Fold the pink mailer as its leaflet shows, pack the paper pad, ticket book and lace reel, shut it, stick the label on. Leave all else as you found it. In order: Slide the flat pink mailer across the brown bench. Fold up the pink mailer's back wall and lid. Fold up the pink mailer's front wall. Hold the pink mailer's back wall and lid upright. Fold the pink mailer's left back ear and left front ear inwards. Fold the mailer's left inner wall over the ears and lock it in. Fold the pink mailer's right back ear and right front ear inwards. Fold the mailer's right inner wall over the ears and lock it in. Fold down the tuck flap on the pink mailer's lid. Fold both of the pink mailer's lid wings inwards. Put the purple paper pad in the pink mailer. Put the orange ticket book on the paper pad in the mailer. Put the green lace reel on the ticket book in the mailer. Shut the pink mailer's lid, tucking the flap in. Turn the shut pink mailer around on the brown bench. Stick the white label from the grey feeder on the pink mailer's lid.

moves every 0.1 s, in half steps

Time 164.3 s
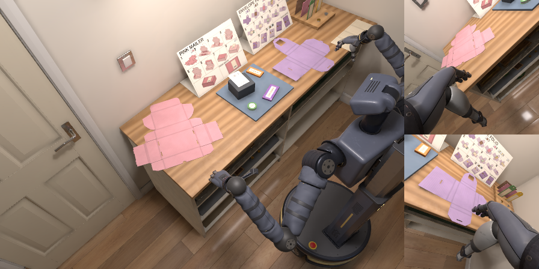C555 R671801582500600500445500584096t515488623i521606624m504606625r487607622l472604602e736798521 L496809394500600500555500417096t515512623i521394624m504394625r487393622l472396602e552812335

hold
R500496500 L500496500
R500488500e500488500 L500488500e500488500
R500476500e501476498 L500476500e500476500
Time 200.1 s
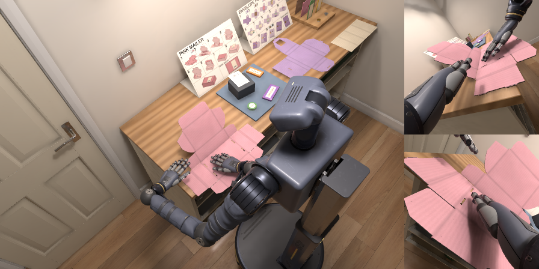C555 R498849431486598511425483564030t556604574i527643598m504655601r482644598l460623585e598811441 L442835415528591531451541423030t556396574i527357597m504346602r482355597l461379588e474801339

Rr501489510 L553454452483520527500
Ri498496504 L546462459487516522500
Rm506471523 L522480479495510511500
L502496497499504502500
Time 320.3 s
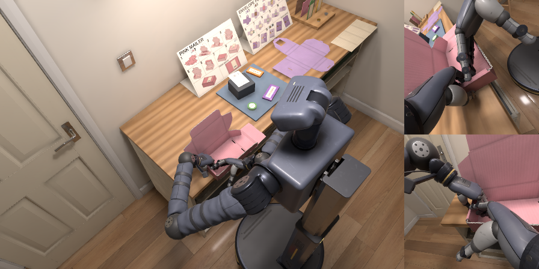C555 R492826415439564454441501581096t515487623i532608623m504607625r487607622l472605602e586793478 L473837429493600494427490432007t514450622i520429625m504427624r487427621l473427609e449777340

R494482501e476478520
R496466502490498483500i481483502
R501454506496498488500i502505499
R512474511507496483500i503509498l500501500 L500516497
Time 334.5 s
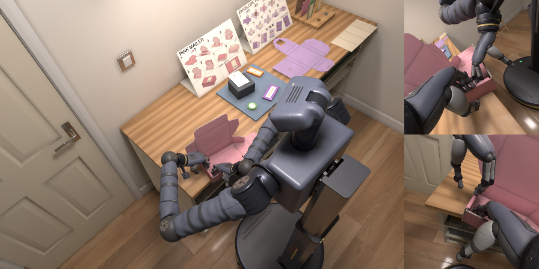C555 R489836414473593477441502581096t515487623i521604625m504607625r488608621l472603603e562789471 L468822423514599498416511446031t515477624i521429625m504432624r488429621l473427609e446772337

L496540499
L496548499i500500501m499493503
L496554499
Rr494493503 L494554498m499492504
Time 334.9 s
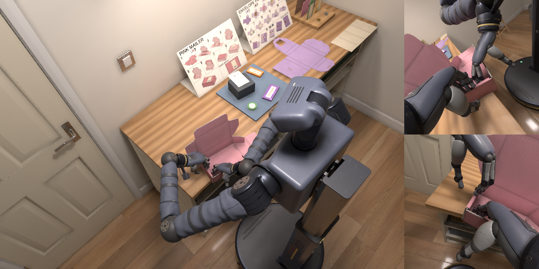C555 R489836413473593477441502580096t515487623i521604625m504607625r488608621l472603603e562789471 L469823423515599500417512446030t515477624i521431625m504433624r488429621l473427609e446772337

Lm499491504
Rr494492503 Li499498501m499490504
Lm499489504
R500522507r494491503 L492552497i499497501m499488505
R503510507 L493536500m499488505
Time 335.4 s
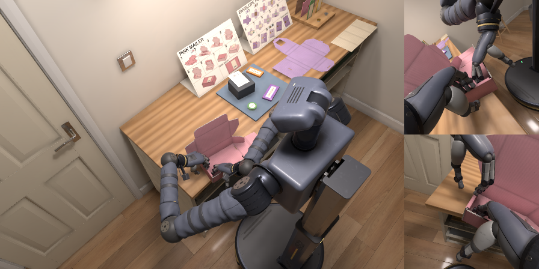C555 R489836413473593477441503580096t515487623i521604625m504607625r488609622l472603603e562789471 L468823423515599500417513446031t515477624i521430625m504432624r488429621l473427609e446772336

R508494506t500503501i500497501m500496500r496490501l500497502 L493518500m499488505
R509484509494506491500t500512501i500488500m500488500r499486500l500490505 L496514499m499488505
R508480510498512489500i500489500m500487500r502490499
R506478509504516488500t500512500i500491499m500487500r503490499l501490504e480492491 L500516500i500501500
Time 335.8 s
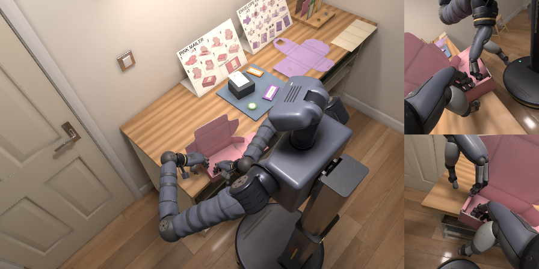C555 R491832415477595477446507584080t516499624i521592625m504595625r487594622l472593608e562789472 L468822423514599498416510446033t515477624i521427626m504430625r488429621l473427609e445772336

R506480512505514489500t499512500i500489500m500488500r501489500l500490502
R516484523508510489500t499507500i500494500m500490500r500490500l500496501 Li500502500
R529490532510506490500t500506500i500495500m500495500r500495500l500497500 Li500502499
R536496535510502492500t500501500i501500500m501500500r500498500 Li500502499
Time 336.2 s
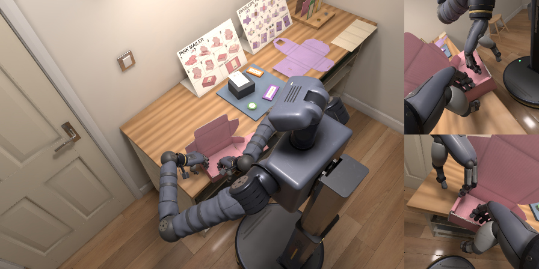C555 R496829420483597485452505587061t515508624i521584625m504584625r487584622l472586609e560788472 L468822423513599497416510446032t515477624i521429626m504430625r488429621l473427609e445771336

R541500536509498494500t501508500i500495500m500499500 Li500502499
R542502537509494494500t500502500i500498500e526488533
R542504537508494496500t500506500i500497500m500498500e526484536
R540506537506496495500t500499500i500501500 Li500499500
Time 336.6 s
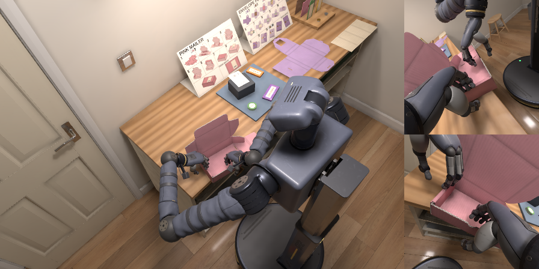C555 R505829428487599491449501586054t515513624i521581625m504583625r487583622l473585609e566785478 L468822423513599498416510446032t515477624i521430625m504430625r488429621l473427609e445771336

R539506539506496495500
R539506539506498495500t500498500
R537506541505498493500
R536508542504500491500e534482528
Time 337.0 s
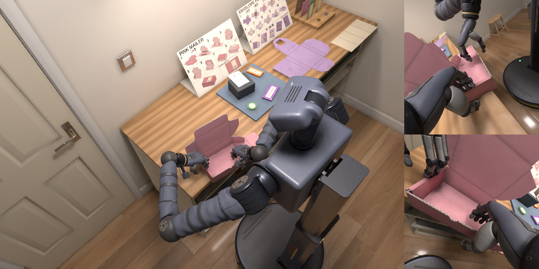C555 R514830436491599495447500585056t515512624i521582625m504582625r487583622l473585609e574783485 L468822423513599498417510446032t515477624i521429625m504429625r488429621l473427609e445771336

R533508540503500492500e531480529
R516506536
R498502528501500498500
R486500527501494498500
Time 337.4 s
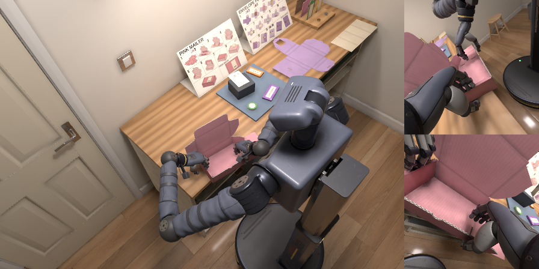C555 R517831443494600496447500585056t515512624i521582625m504582625r487583622l473585609e579780489 L468822423513599498416510446032t515477624i521429625m504430625r488429621l473427609e445771336

R484502530501486498500
R485502531500484500500
R488502528499484502500 L500516500494500501500
R486502527500484500500 L500516500
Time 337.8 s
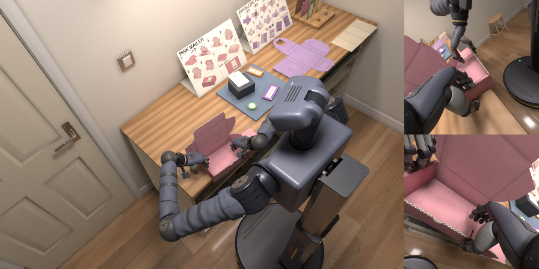C555 R514831449495600495437500578058t515510624i521582625m504582625r487583622l473585609e582775494 L468822423513599497417510446033t515477624i521429625m504427626r488429621l473427609e445771336

R488500524500484500500 Lm499492503
R500488510500490500500t500503500e511478515
R515478496e506484512 Lm500494502
R516482491t500502500
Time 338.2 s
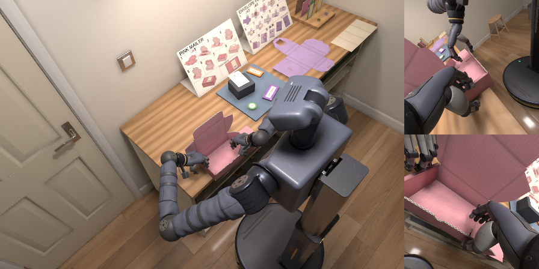C555 R515828450495600495433500574056t515512624i521582625m504582625r487583622l473585609e584771497 L468822423514599497417510446034t515477624i521429625m504427626r488429621l473427609e446771337

R507494497500500500500t501500500 Lm500495502
Rt500499500 Lm500496502
hold
Lm500497502
hold
L501510498496496502500m500498501
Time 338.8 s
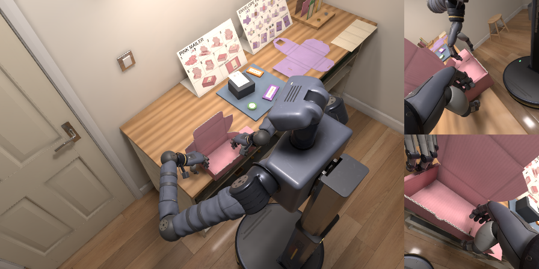C555 R516828450495600495433500574056t515511624i521582625m504582625r487583622l473585609e585770497 L468823423514599497417510445033t515477624i521429625m504428626r488429621l473427609e446772337

L504500501496488502500
L506490502496482502500
L507482505497480500500m499499501
R508482510497500505500 L512480511499476502500t500506500i500494500m500497499r500494500l500494500
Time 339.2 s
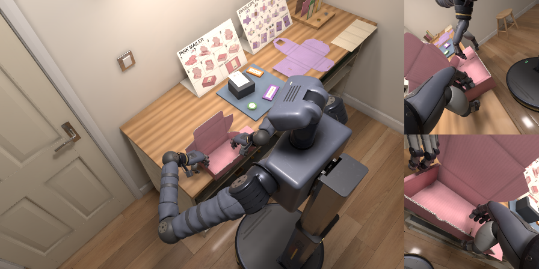C555 R515827450495600495433500574056t515511624i521582625m504582625r487583622l473585609e585770497 L469820424513599497425508435034t515477624i521429625m504426627r488429621l473427609e445771334

R523450533491504516500 L526488523500470507500
R536436560486502524500 L538492534500468510500m500498498
R543450581481496528500e659420528 L544494538500466510500m500500499
R537470597478490524500 L542494537499464512500
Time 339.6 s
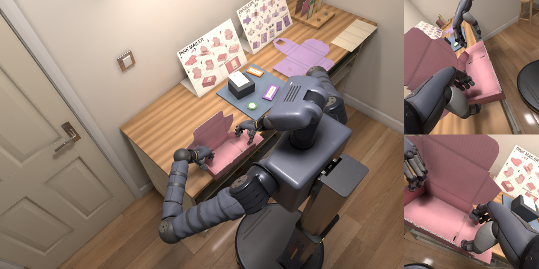C555 R522816463478596483432497573056t515511624i521582625m504582625r487583622l473585609e608759503 L476819431507600499442503418044t515483624i521423625m504424625r487423621l473422609e446771335

R522488605480484518500 L541496536500464510500
R501508603486480510500 L536508535500466507500
R481536587491478503500 L532534532500470507500
R469564554496482499500 L523564523500478507500e523536519
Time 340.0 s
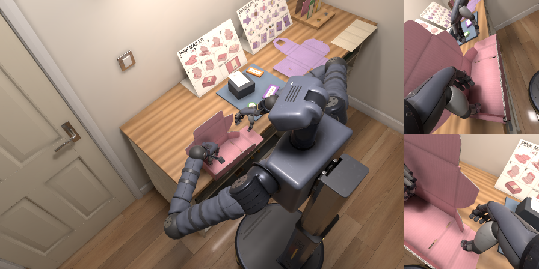C555 R521820483476593471422500563056t515511624i521582625m504582625r487583622l473585609e626747502 L484823438501600499463500407044t515483624i521423625m504424625r487423621l473421609e449777340

R469586513 L512590511
R478582482500498500500 L502586501
R489544480e478532497 L500558497
Re490506500 L500532497
